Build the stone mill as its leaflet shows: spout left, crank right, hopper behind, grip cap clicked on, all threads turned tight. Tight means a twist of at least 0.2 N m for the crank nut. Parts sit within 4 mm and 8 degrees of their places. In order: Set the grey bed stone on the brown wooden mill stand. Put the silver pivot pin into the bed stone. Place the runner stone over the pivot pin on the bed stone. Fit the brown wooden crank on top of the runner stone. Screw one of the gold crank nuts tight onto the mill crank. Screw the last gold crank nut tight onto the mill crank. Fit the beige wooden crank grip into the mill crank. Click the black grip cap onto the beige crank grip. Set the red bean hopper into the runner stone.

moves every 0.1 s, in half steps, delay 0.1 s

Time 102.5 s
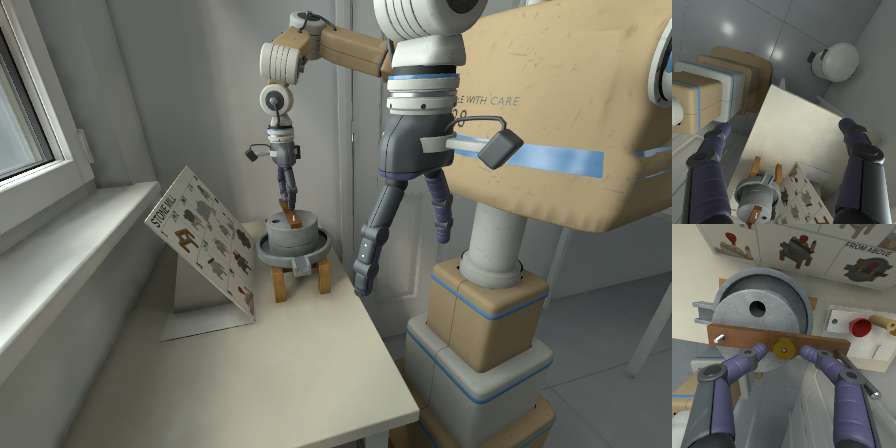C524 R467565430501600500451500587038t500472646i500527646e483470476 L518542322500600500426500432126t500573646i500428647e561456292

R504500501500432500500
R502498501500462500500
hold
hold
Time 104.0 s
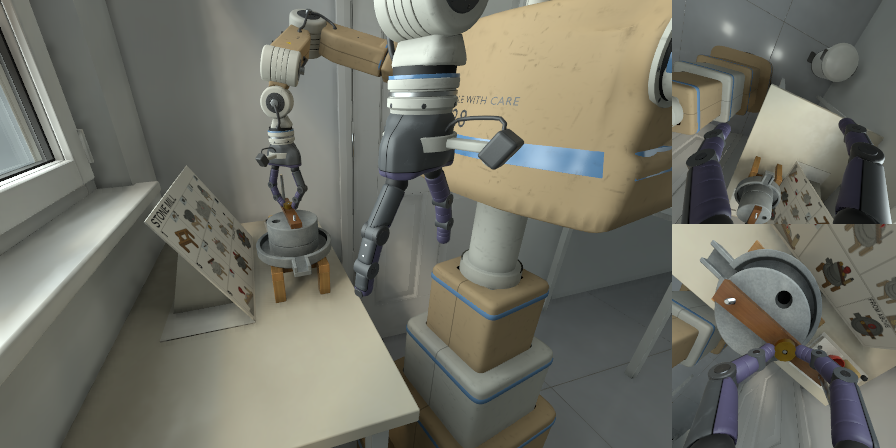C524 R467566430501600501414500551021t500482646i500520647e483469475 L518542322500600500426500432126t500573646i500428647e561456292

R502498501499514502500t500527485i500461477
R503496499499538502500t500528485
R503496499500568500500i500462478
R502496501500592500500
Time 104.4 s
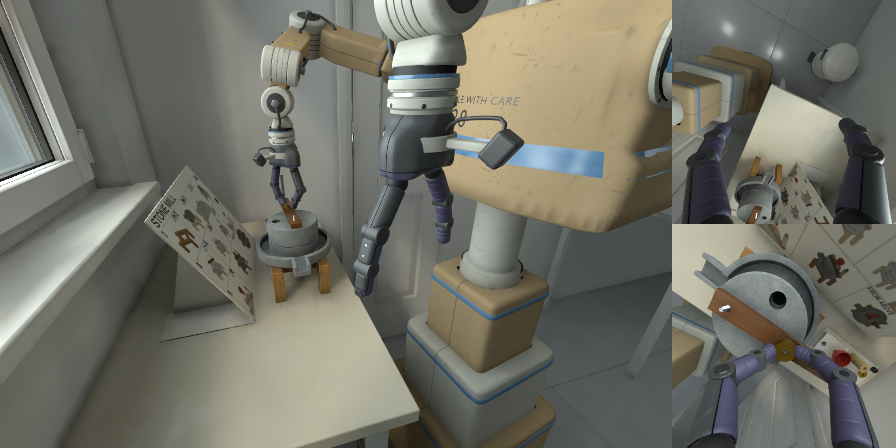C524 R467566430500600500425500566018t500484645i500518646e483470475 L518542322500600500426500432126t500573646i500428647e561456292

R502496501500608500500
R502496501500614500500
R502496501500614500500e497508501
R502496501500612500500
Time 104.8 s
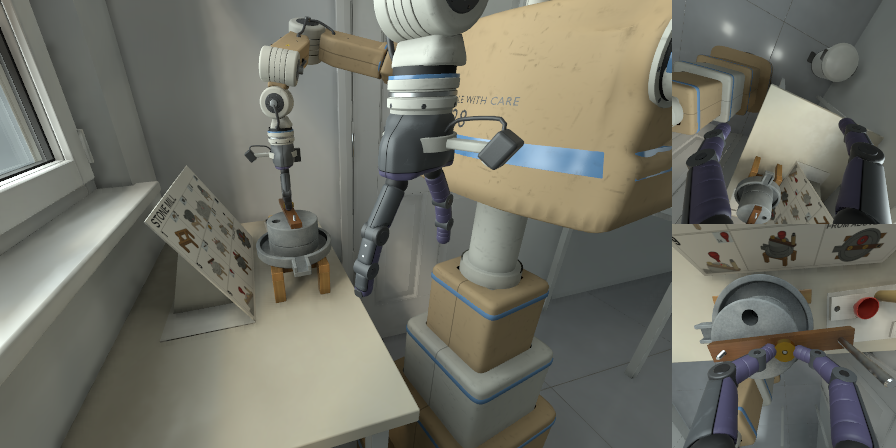C524 R467566430501600500505500600018t500483645i500518646e482473477 L518542322500600500426500432126t500573646i500428647e561456292

R504496501500614500500
R504496501500612500500
R504496501500610500500
R504496501500612500500e498508499
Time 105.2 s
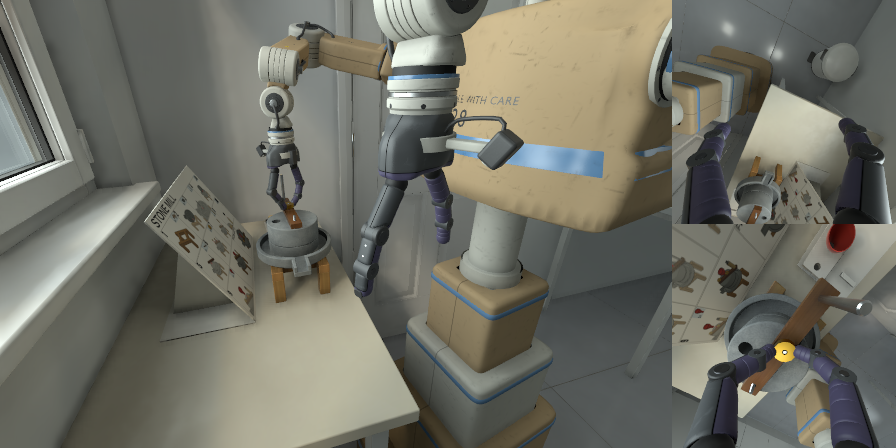C524 R467566430500600499571500570018t500483645i500518646e482475478 L518542322500600500426500432126t500573646i500428647e561456292

R504496501500612500500
R504496501500614500500e500492494
R504496499500616500500
R504496499500614500500
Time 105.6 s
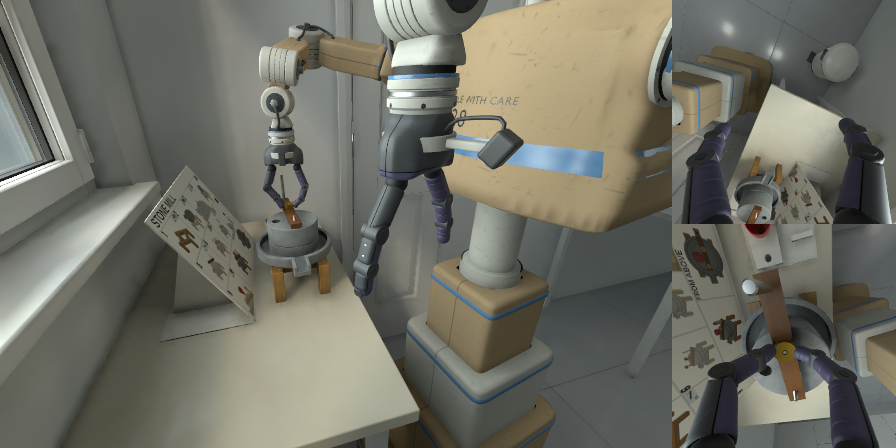C524 R467566431499600499600501495018t500483645i500518646e482476479 L518542322500600500426500432126t500573646i500428647e561455292

R504496499498612499500e499504497
R504496499498612499500e501490492
R504496499500612500500
R505496498500614500500
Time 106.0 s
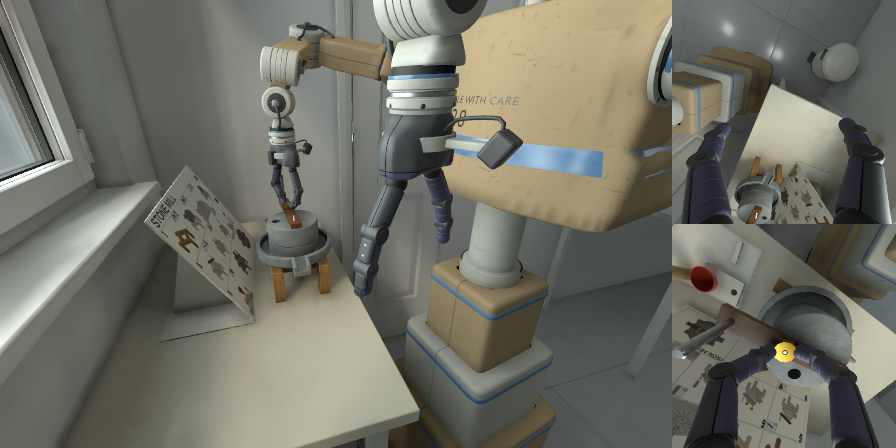C524 R467566431499600499563500422018t500483645i500518646e482476479 L518542323500600500426500432126t500573646i500428647e561456292

R505496498500614500500e497504490
R503496497498616499500e500492489
R503496497498616499500
R503496497500614500500e498500495
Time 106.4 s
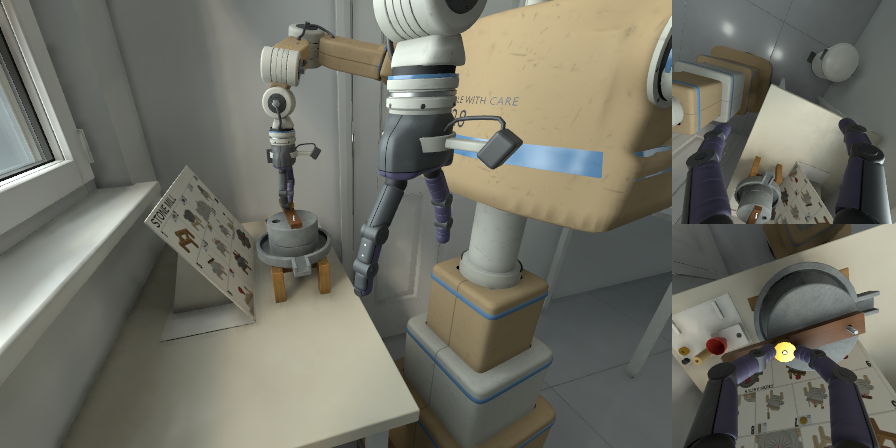C524 R467566431499600500483500401018t500483645i500518646e482476478 L518542323500600500426500432126t500573646i500428647e561456292

R503496497500612500500
R503496497500612500500e499496491
R503496499498600499500
R501496498500582500500e499498497
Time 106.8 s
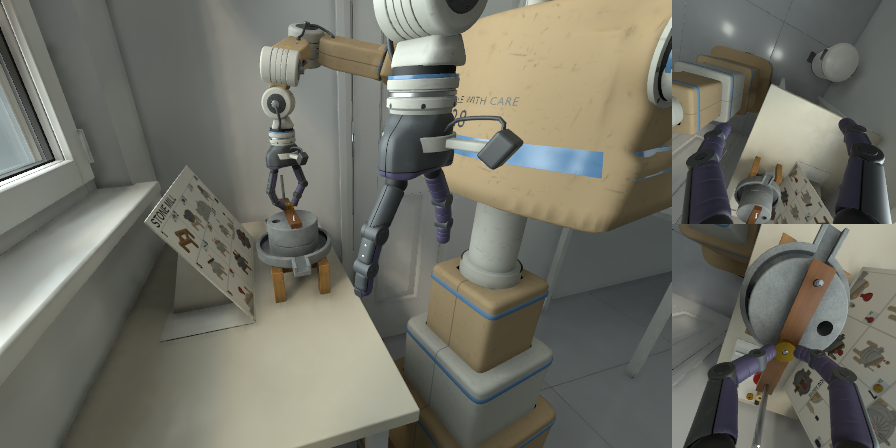C524 R467566431500600501413500452018t500483645i500518646e481476477 L518542322500600500426500432126t500573646i500428647e561456292

R501498498500556500500
R503496499499524502500
R503496499499506502500
hold
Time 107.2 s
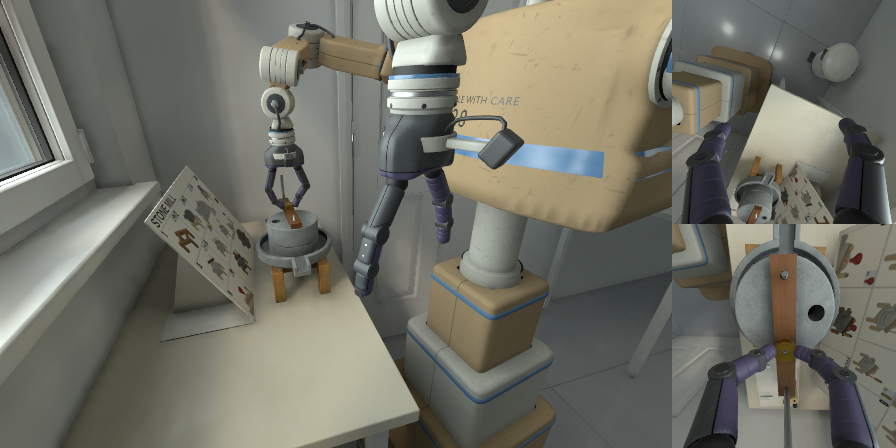C524 R467566431499600501403500475018t500483645i500518646e481476477 L518542322500600500426500432126t500573646i500428647e561456292

hold
R501496498500496500500t500514494i500479491
R501496498500494500500t500499500i500499500
R503496499500492500500t500498500i500502500
R503498499500488500500t500497500i500504500
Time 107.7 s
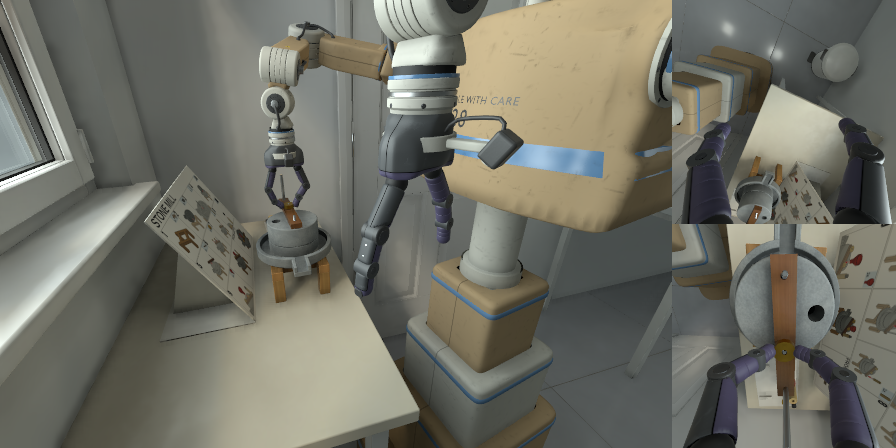C524 R467566431500600501404500473021t500481646i500519646e481476477 L518542323500600500426500432126t500573646i500428647e561456292

R503496499500470500500t500493500i500507500
R504494499500446500500t500492500i500507500
R504492501500420500500i500505500e502488494
R504492501501400503500t500498500e503484492
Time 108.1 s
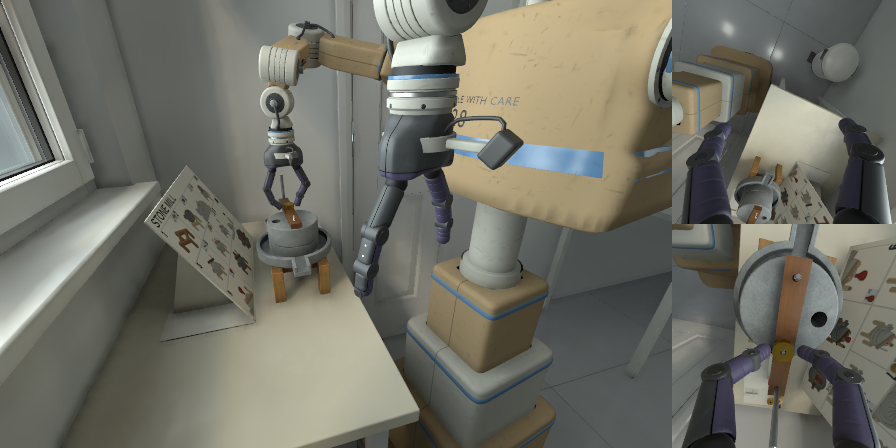C524 R467566430500600500416500446035t500474646i500525646e482474477 L518542322500600500426500432126t500573646i500428647e561456292

R503490499499390502500e503486492
R503490499500388500500e502488494
R504492499500388500500e502490494
R504496499502386501500e502490494
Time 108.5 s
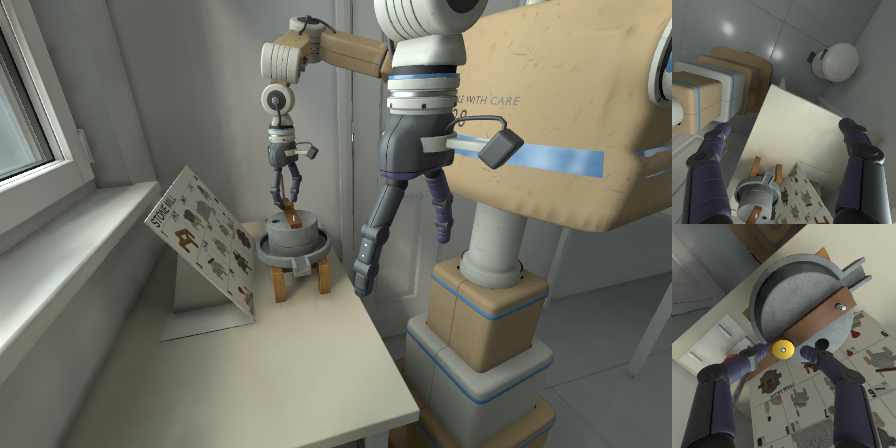C524 R467564430499600500471499404037t500473646i500527646e482472477 L518542322500600500426500432126t500573646i500428647e561456292

R503496499502386501500
R502496501500390500500
R502496501500388500500e498504499
R504498499500388500500
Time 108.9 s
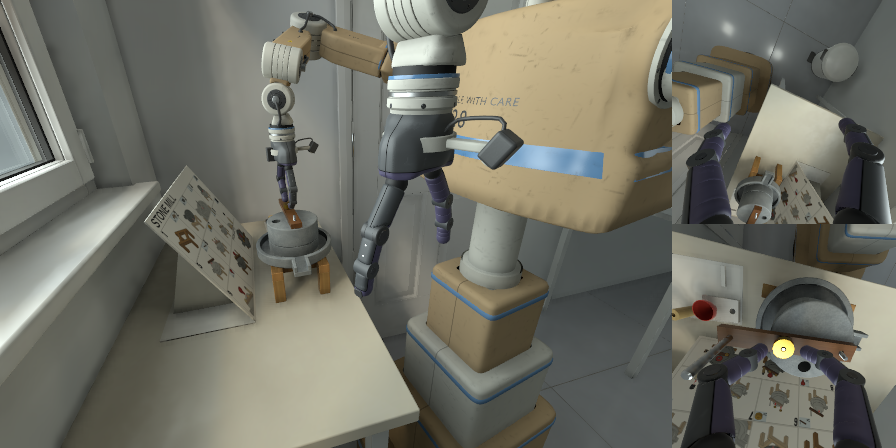C524 R467564431499600499560500420037t500473646i500527646e483471477 L518542322500600500426500432126t500573646i500428647e561456292

R504498499500388500500
R503496499499386502500
R503496499499388502500e498504499
R504496499502388501500
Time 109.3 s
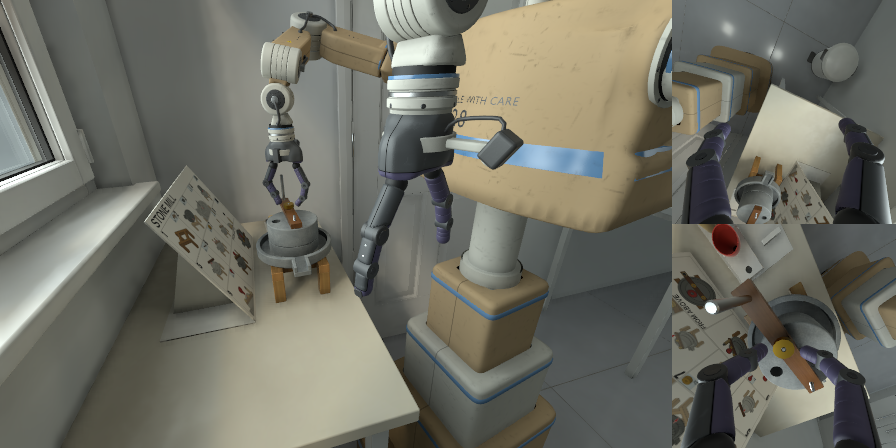C524 R467564430500600499598500480037t500473646i500527646e483470477 L518542322500600500426500432126t500573646i500428647e561456292

R504498501502388501500
R503496499500390500500
R503496499499388502500e499502497
R503496499499386502500
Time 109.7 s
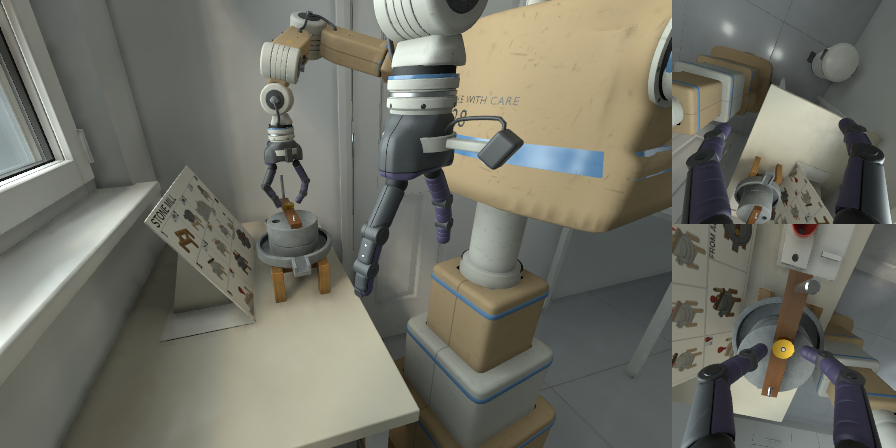C524 R467564431501600499581500558037t500473646i500527646e483470477 L518542322500600500426500432126t500573646i500428647e561456292

R502498501500390500500
R502498501500388500500e496506492
R503498499500388500500
R503502499499390502500
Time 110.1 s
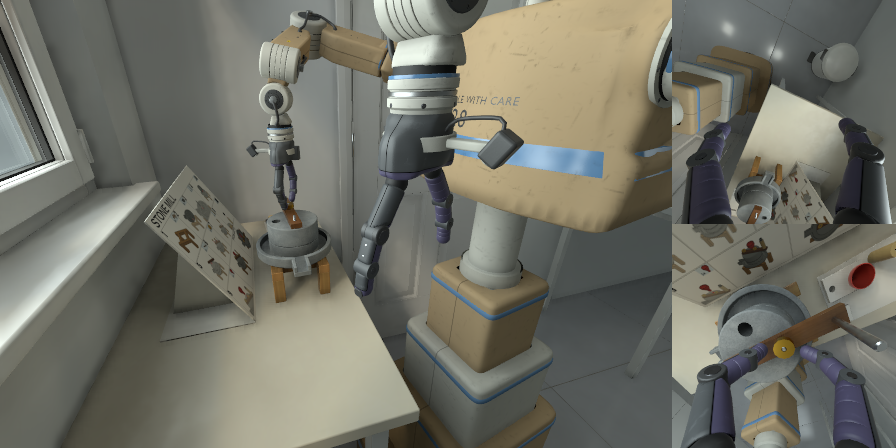C524 R467564431501600500510500599037t500473646i500527646e483470477 L518542322500600500426500432126t500573646i500428647e561456292

R504504499499388502500
R504502499500390500500e496510494
R503500499502410501500
R502500501500432500500
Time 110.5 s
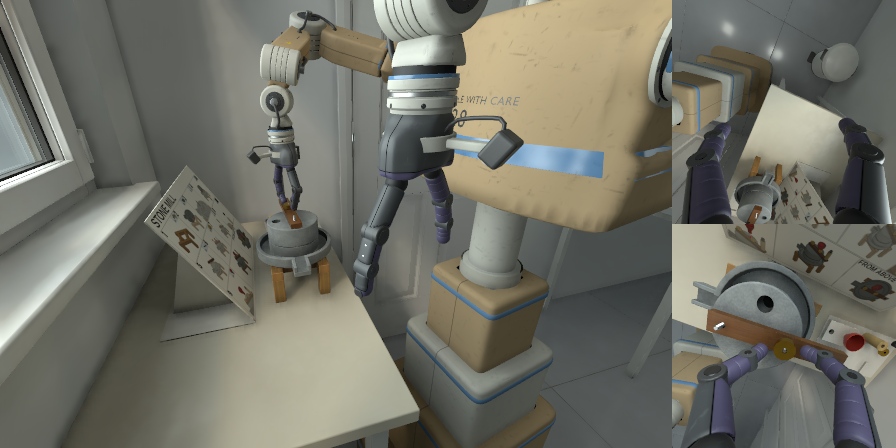C524 R467565430501600500434500576037t500473646i500527646e482471476 L518542322500600500426500432126t500573646i500428647e561456292

R504500499500462500500
R504498499
hold
hold
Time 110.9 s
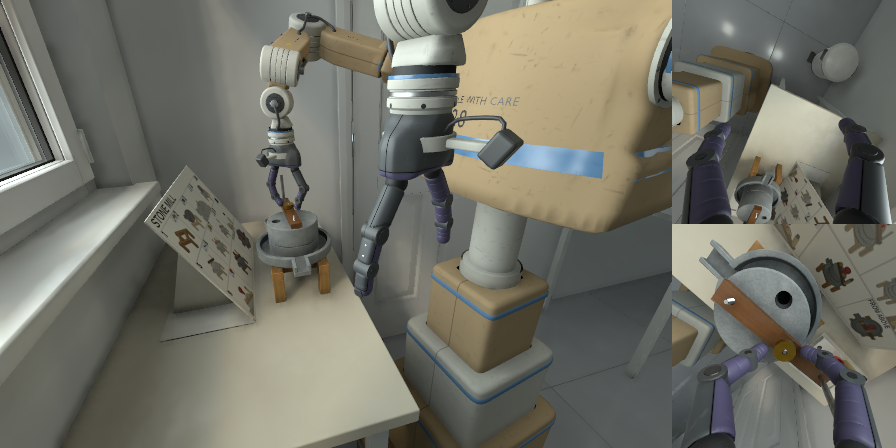C524 R467566430500600501414500551037t500473646i500527646e482471476 L518542322500600500426500432126t500573646i500428647e561456292

Rt500505500i500496500
hold
R502498501
Rt500505500i500496500
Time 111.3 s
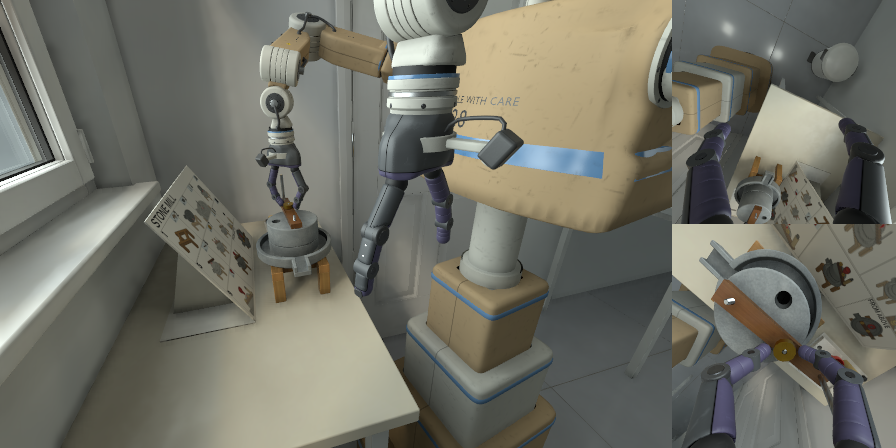C524 R467566430500600501414500551030t500477646i500524646e482471476 L518542322500600500426500432126t500573646i500428647e561456292

hold
Rt500504500i500496500
Rt500499500i500496501
Rt500499500
Rt500505498i500495498
Rt500517494i500479491
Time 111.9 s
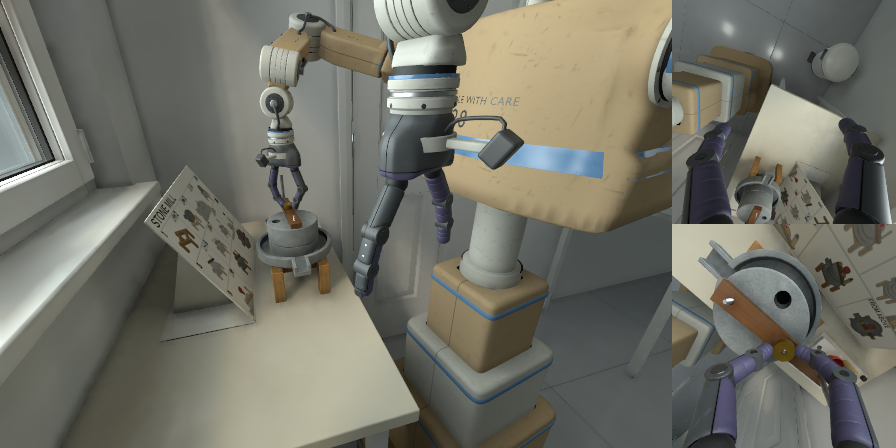C524 R467566431500600501414500551022t500480646i500518646e482471476 L518542322500600500426500432126t500573646i500428647e561456292

Rt500526488i500466481
Rt500528486i500462478
R503496499500514500500t500528486i500462478
R503496499500538500500
R503496499499566502500
R503496499499592502500
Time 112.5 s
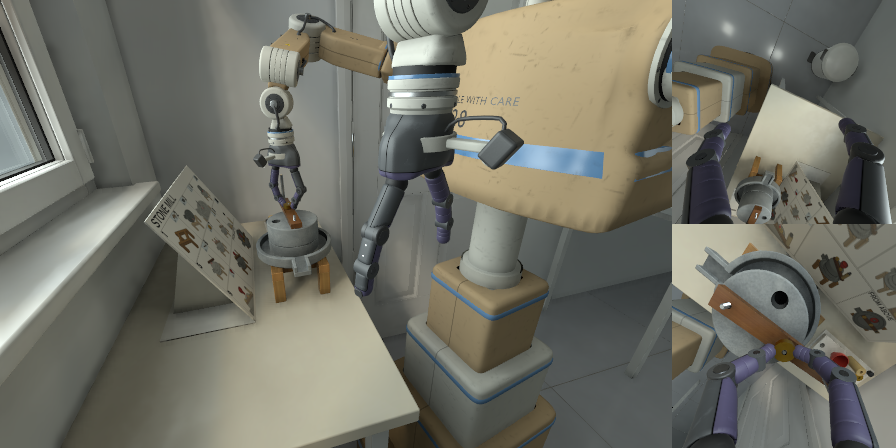C524 R467566431501600501421500561018t500483645i500518646e482472476 L518542322500600500426500432126t500573646i500428647e561456292

R502496501500608500500
R502496501500614500500
R502496501500612500500e498506499
R502496501500612500500
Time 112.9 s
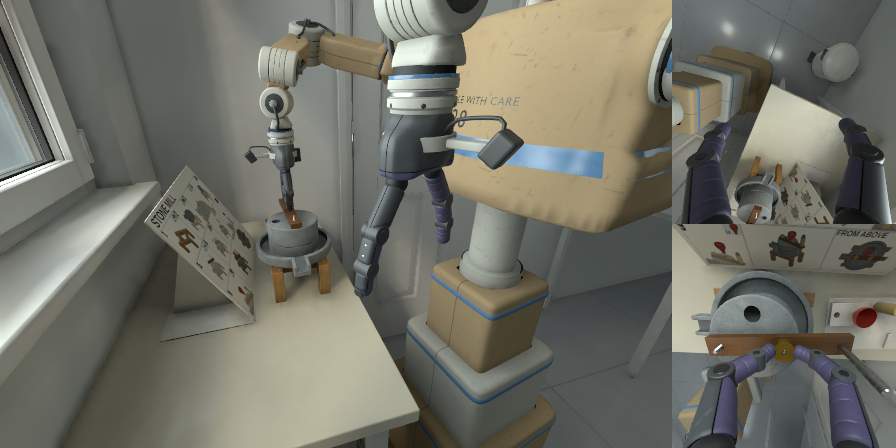C524 R467566430501600500494500600018t500483645i500518646e482475477 L518542322500600500426500432126t500573646i500428647e561456292

R502496501500612500500
R502496501500612500500
R502496501500612500500e499502497
R502496501500612500500e500494494
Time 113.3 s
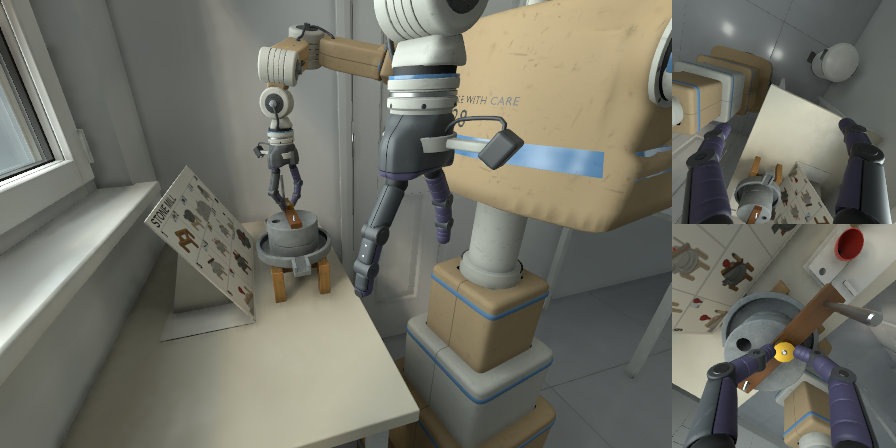C524 R467566430501600499570500572018t500483645i500518646e482476479 L518542322500600500426500432126t500573646i500428647e561456292

R502496501500614500500
R502496501500612500500
R502496501500610500500e499502497
R502496501500614500500e501488492
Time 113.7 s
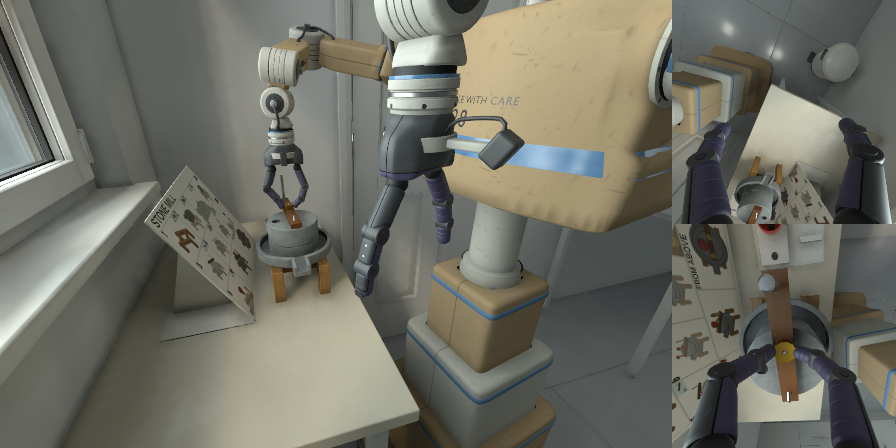C524 R467566431500600499600500496018t500483645i500518646e482477479 L518542322500600500426500432126t500573646i500428647e561456292

R502496501500612500500
R504496499500612500500
R504496499500610500500e498498493
R502496501500612500500e501486492
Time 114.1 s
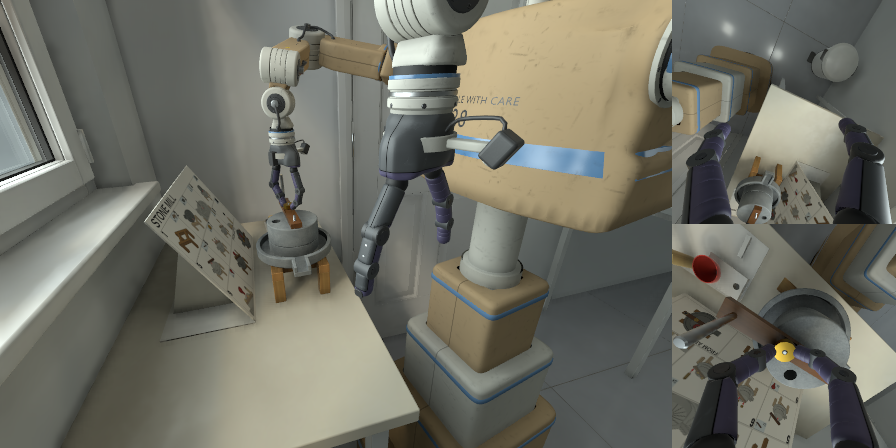C524 R467566431499600499564500423018t500483645i500518646e482476479 L518542322500600500426500432126t500573646i500428647e561456292

R503496499500614500500
R504496499500612500500
R503496499500600500500e497504497
R503496499500582500500e500490489
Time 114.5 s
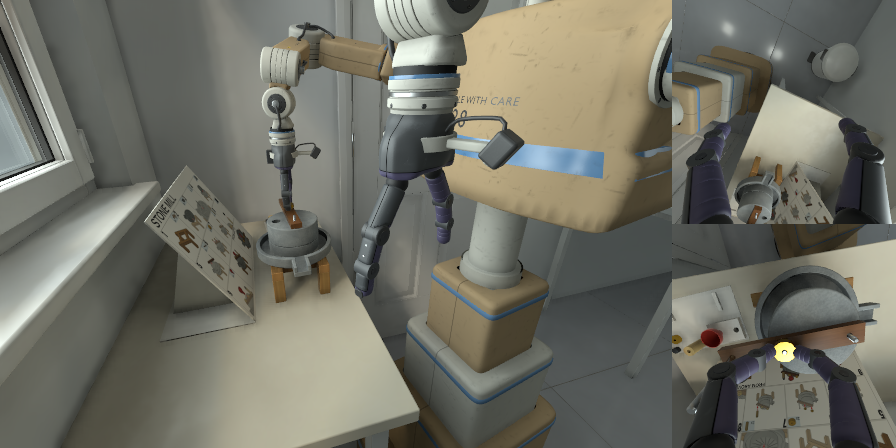C524 R467566431499600500488500401018t500483645i500518646e481476478 L518542322500600500426500432126t500573646i500428647e561456292

R503496499500556500500
hold
hold
R503496499499502502500
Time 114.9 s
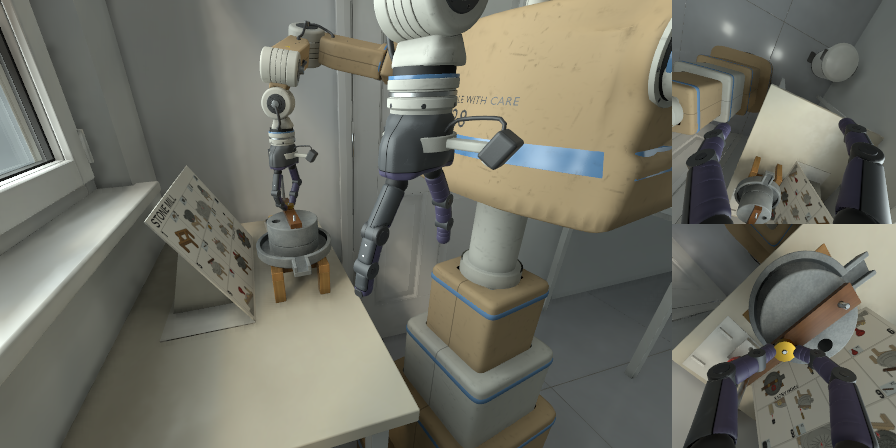C524 R467566431499600501457500410018t500483645i500518646e481475477 L518542322500600500426500432126t500573646i500428647e561456292

hold
R503496499500502500500
R503496499500512500500
R503496499500532500500
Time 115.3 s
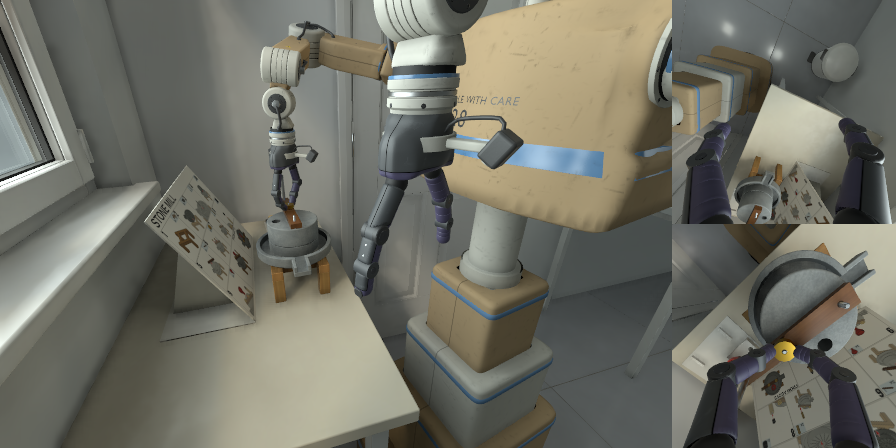C524 R467566431499600500457500410018t500483645i500518646e482475478 L518542323500600500426500432126t500573646i500428647e561456292

R503496499500536500500
R503496499500522500500
hold
hold
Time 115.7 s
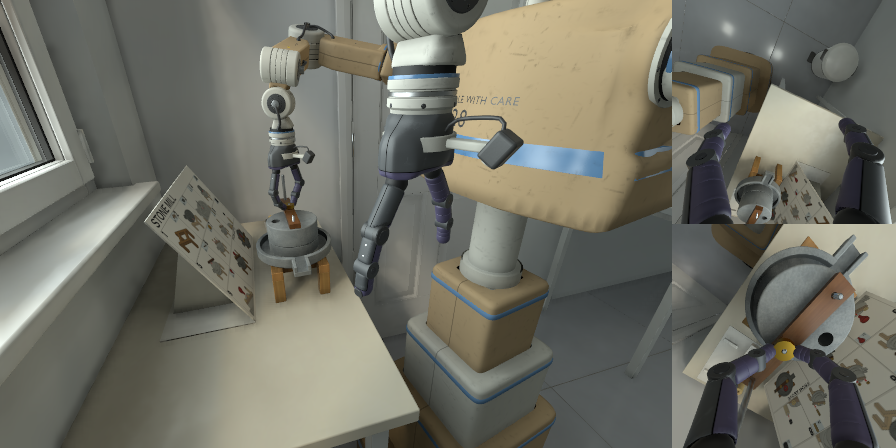C524 R467566431499600500441500419019t500483645i500518646e481476478 L518542323500600500426500432126t500573646i500428647e561456292

hold
Rt500521490i500470485
Rt500507497i500489496
Rt500499500i500501500
Rt500497500i500503500
Rt500496500i500505500
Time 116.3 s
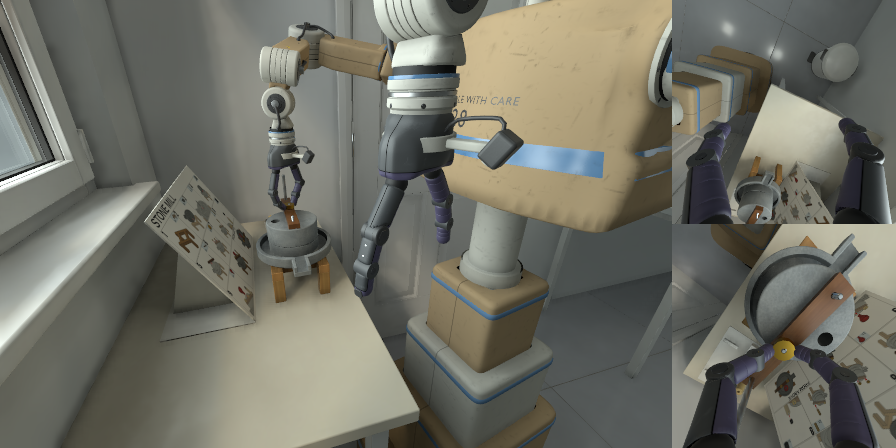C524 R467566431499600500441500419023t500480646i500520646e481476478 L518542322500600500426500432126t500573646i500428647e561456292

Rt500493500i500507500
Rt500493500
Rt500496500
Ri500501500
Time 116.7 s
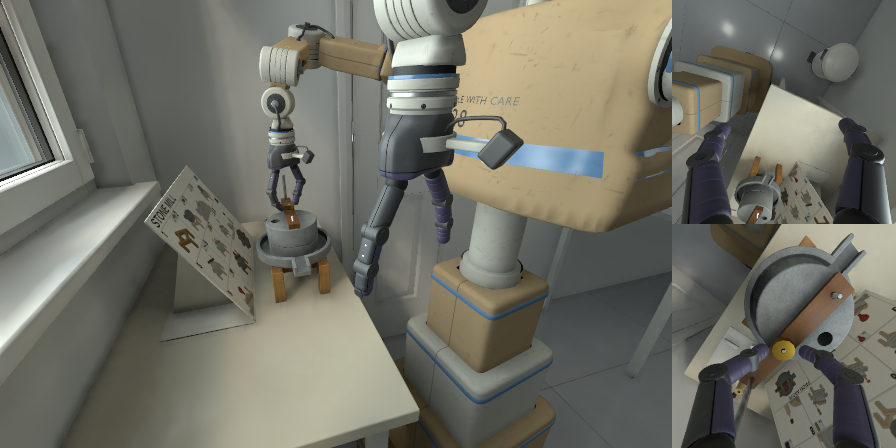C524 R467566431499600500441500420037t500473646i500526646e481476478 L518542322500600500426500432126t500573646i500428647e561456292

R504490499
R504482499e503486499
R504476501
R502478501
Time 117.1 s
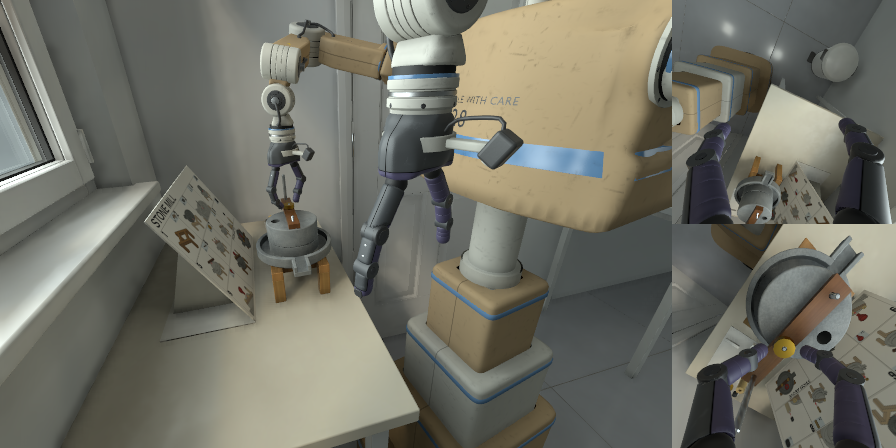C524 R467564431499600500440500420037t500473646i500526646e482475478 L518542322500600500426500432126t500573646i500428647e561456292

R503486499
hold
R503496499
hold
R504494501
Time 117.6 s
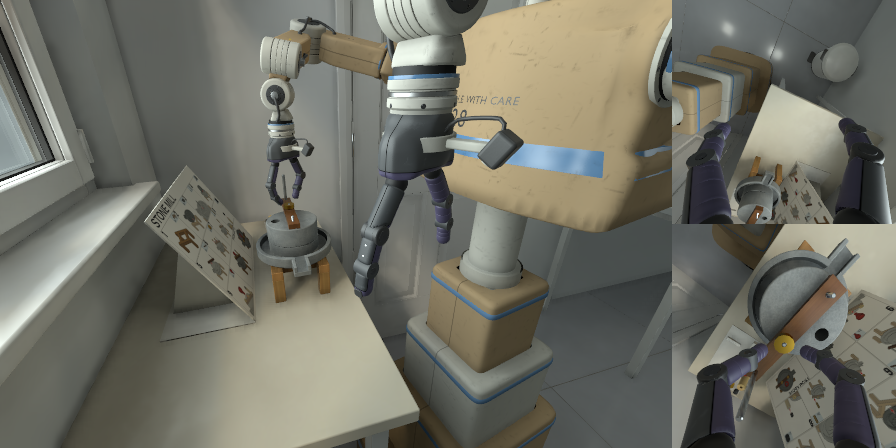C524 R467562431499600501441500420037t500473646i500527646e482473478 L518542322500600500426500432126t500573646i500428647e561456292

R503484503500496500500
R503476510500488500500e508478501
R504478525500470500500e514472514
R506484543500450500500
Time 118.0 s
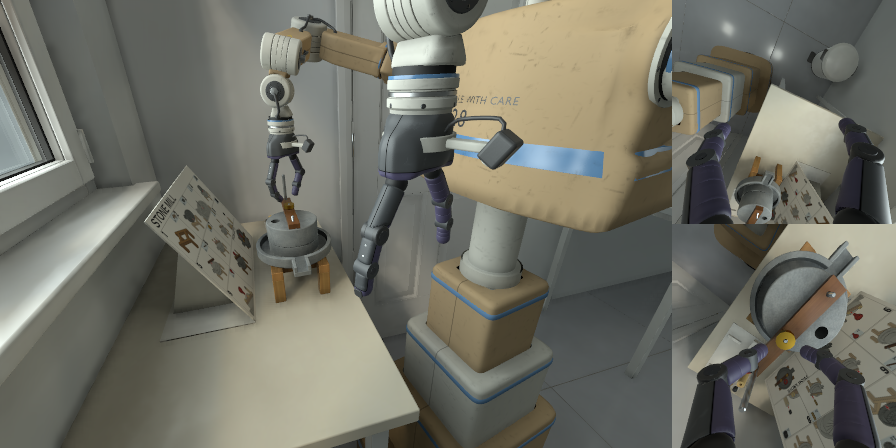C524 R467560432499600500444500417037t500473646i500526646e483471479 L518542322500600500426500432126t500573646i500428647e561456292

R505498557500436500500
R504510565503428499500
R505518570503422499500
R506522568502422501500
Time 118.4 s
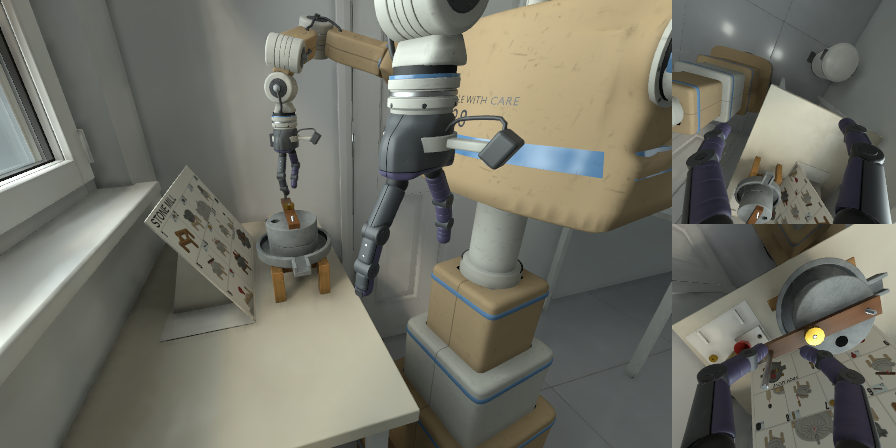C524 R467560445499600500492500400037t500473646i500526646e489472492 L518542323500600500426500432126t500573646i500428647e561456292

R504524565502422501500
R502526565502422501500
R499526563502422501500
R496528564502422501500
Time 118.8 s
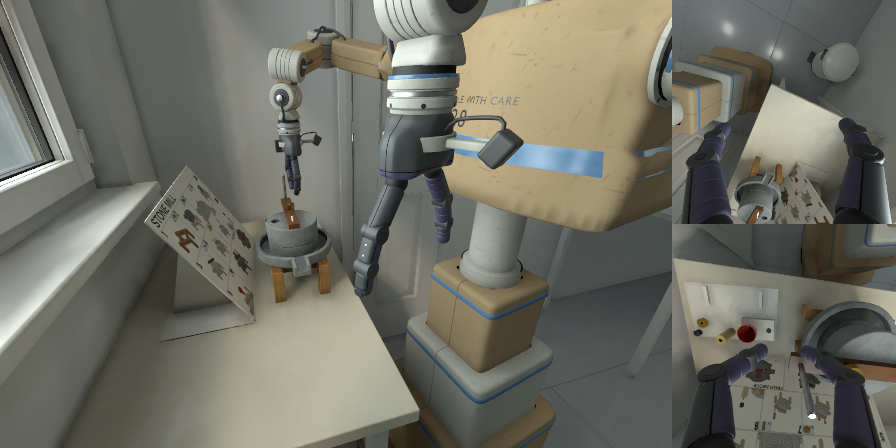C524 R467566460499600500548500412037t500473646i500526646e494478503 L518542322500600500426500432126t500573646i500428647e561456292

R491526562502422501500
R487526561502422501500
R483526560502420501500
R480526557502422501500e512530519
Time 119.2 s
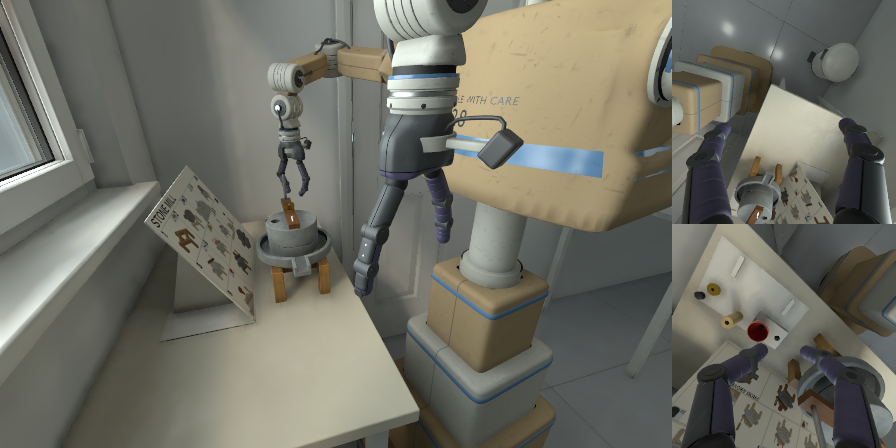C524 R465572472500600500585500447037t500473646i500526646e498482509 L518542323500600500426500432126t500573646i500428647e561456292

R475526557502422501500
R471528558502420501500
R468526554499422502500e496516499
R464526553499422502500e491518495
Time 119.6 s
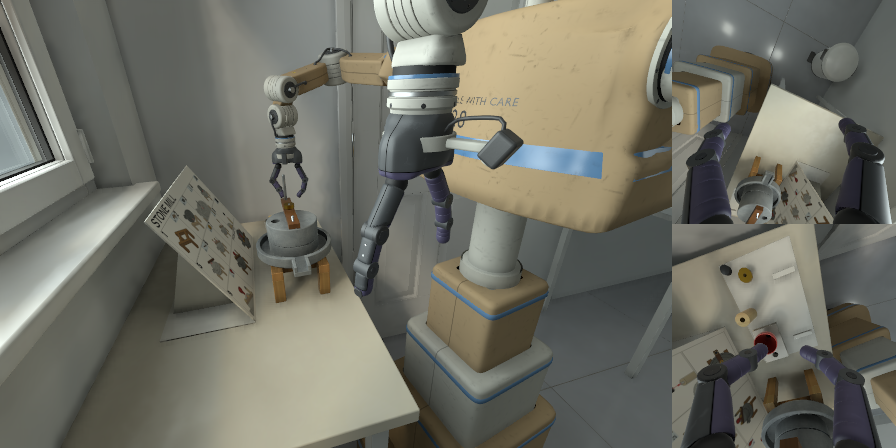C524 R459578484500600500600500502037t500473646i500526646e500487512 L518542323500600500426500432126t500573646i500428647e561456292

R463526550501422503500e483518483
R461528550501420503500e477518481
R458534551501420503500e472522471
R458540551501422503500e468530463
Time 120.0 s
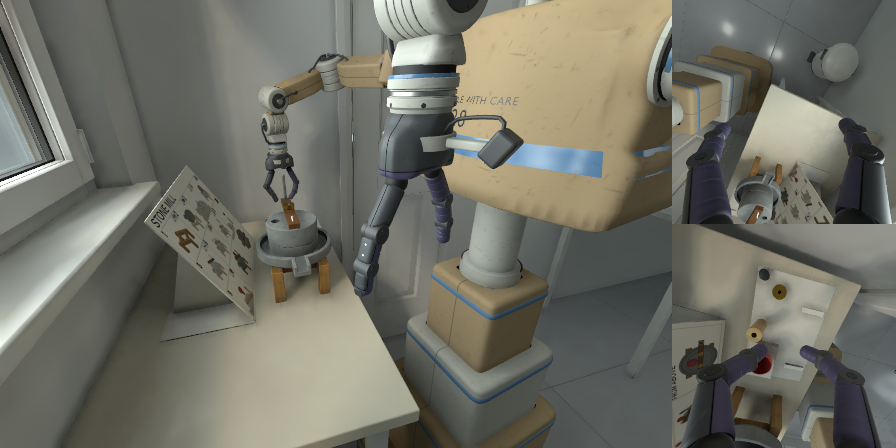C524 R451585496501600499583500556037t500473646i500526646e497491509 L518542323500600500426500432126t500573646i500428647e561456292

R466544543501432503500e467534461
R473546533501446503500
R484540520501464503500
R493530508499482502500
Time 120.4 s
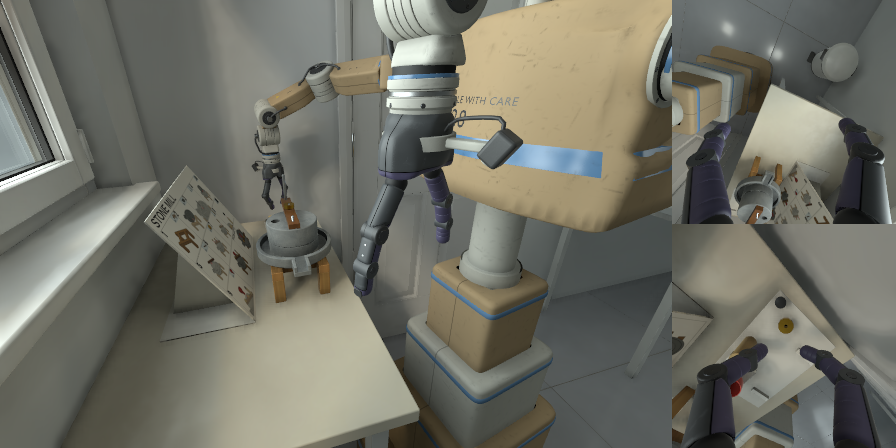C524 R442596506501600500543500590037t500473646i500526646e490499500 L518542323500600500426500432126t500573646i500428647e561456292

R499514502499494502500
hold
hold
R503496497
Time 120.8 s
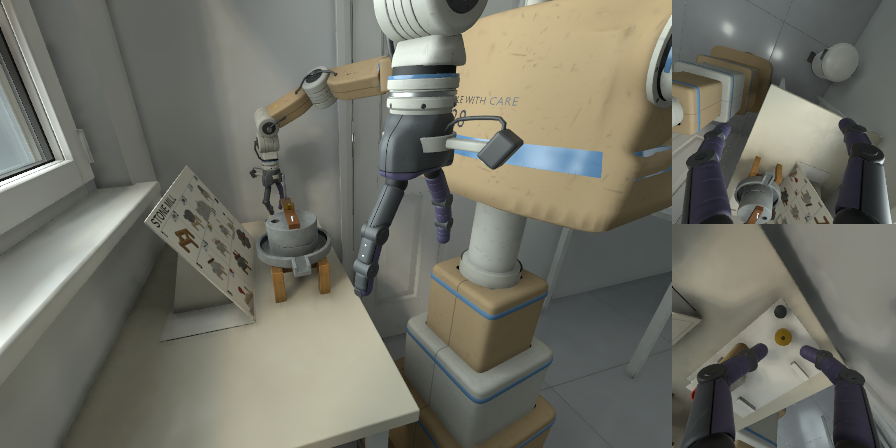C524 R442600507500600500539500592037t500473646i500526646e489501499 L518542323500600500426500432126t500573646i500428647e561456292

R503498497
R503508497
R504522495
R506536496
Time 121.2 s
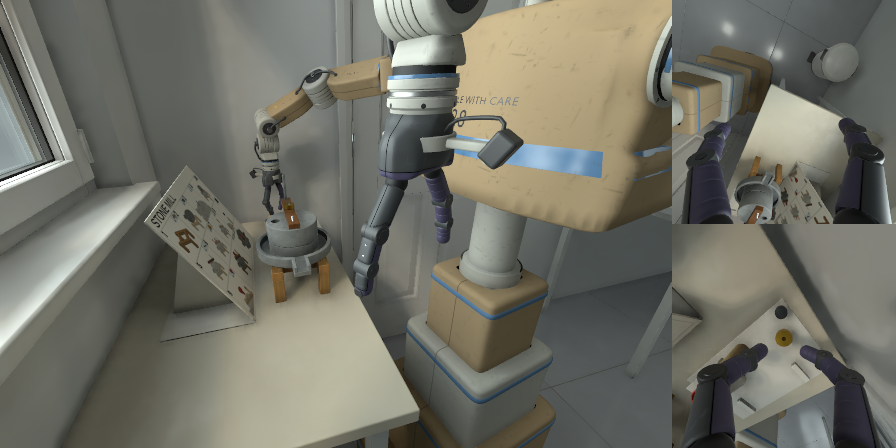C524 R441601507500600500539500592037t500473646i500526646e489501498 L518542322500600500426500432126t500573646i500428647e561456292

R505542498
R503534499
R503522499
R504510499
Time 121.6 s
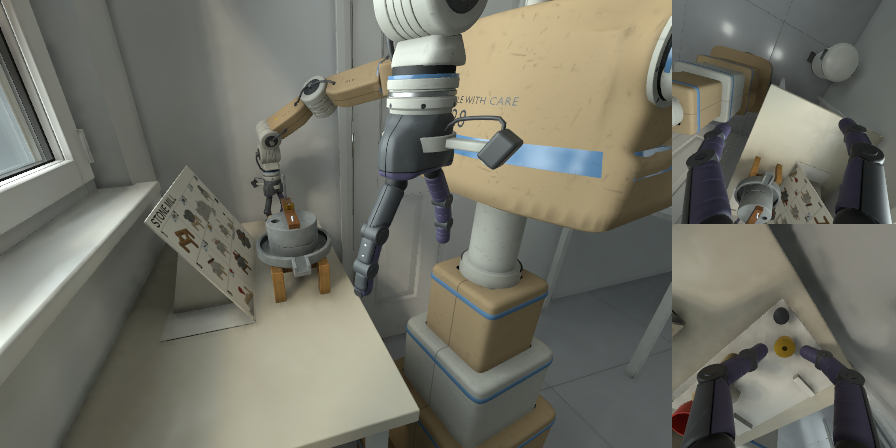C524 R442609507501600500539500592037t500473646i500526646e488508495 L518542323500600500426500432126t500573646i500428647e561456292

hold
hold
R503496497
Rt500504501i500496501
Rt500504500
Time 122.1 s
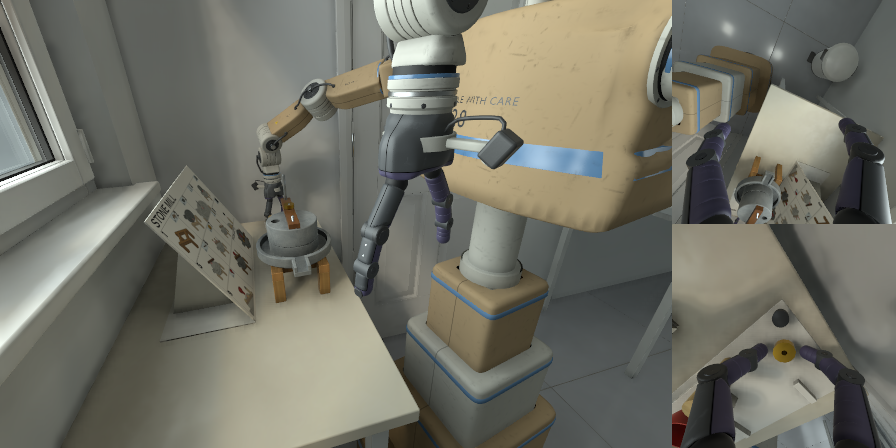C524 R442611507500600500539500592037t500473646i500526646e488509494 L518542323500600500426500432126t500573646i500428647e561456292

Rt500505500
Rt500506500i500494500
hold
Rt500505500i500494499
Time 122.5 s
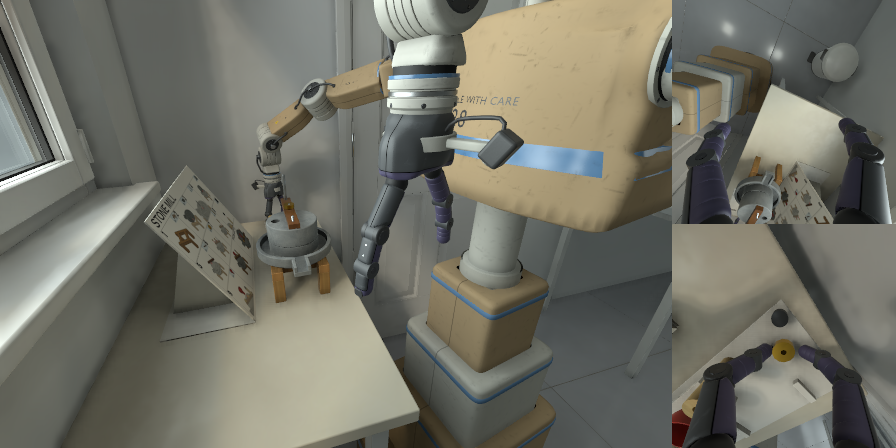C524 R442611507500600500539500592028t500480646i500525647e488509494 L518542323500600500426500432126t500573646i500428647e561456292

Rt500506500i500493500
Rt500506500
R503498497t500501500i500498500
Rt500503498i500492497
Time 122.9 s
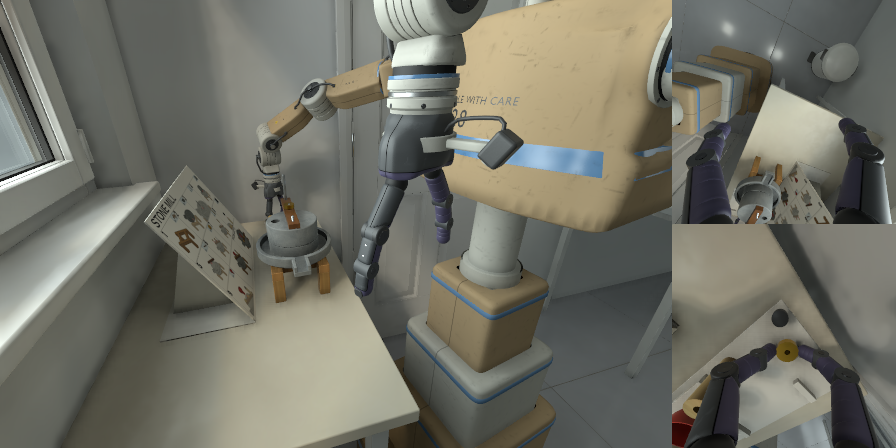C524 R442611507500600500539500592023t500484647i500523648e488509494 L518542322500600500426500432126t500573646i500428647e561456292

Rt500507497i500486495
Rt500510496i500483494
R503494497
R503482497i500484495
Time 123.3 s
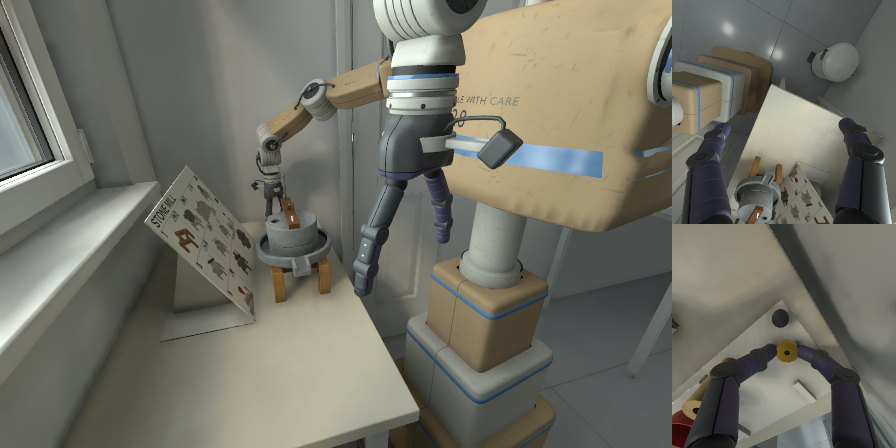C524 R441611507500600500539500592020t500485646i500522646e488509494 L518542323500600500426500432126t500573646i500428647e561456292

R503466497502498501500
R507438487502494501500
R508416473500488500500
R506406447498478499500
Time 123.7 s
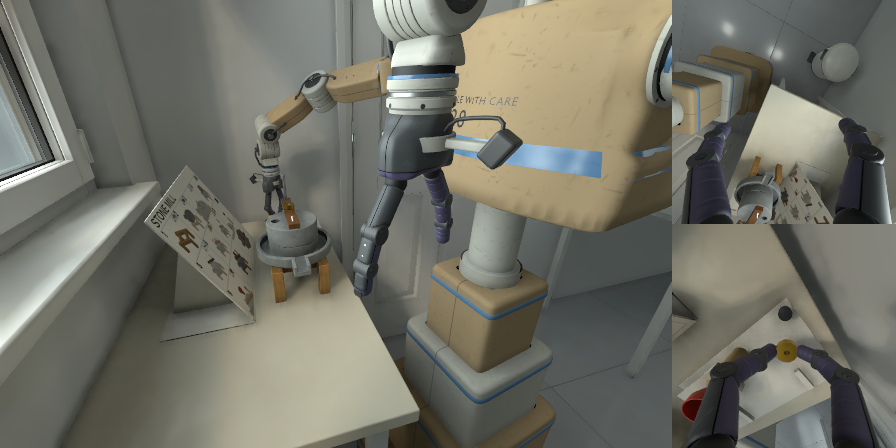C524 R441600504499600500535500594020t500485646i500521646e490500500 L518542323500600500426500432126t500573646i500428647e561456292

R507414422500466500500
R506426405501458498500
R507434396501454498500
R509442391501452498500
